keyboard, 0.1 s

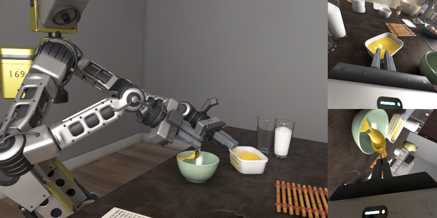R 96 248 812, 82 54 20, 27 -67 69, 6. L 236 313 1007, 70 36 -61, -66 0 -75, 12. Camera 372, 1 20 98, 100 -4 0

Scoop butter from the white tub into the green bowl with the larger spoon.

R> d3 f1 i1 e3 j3 x6
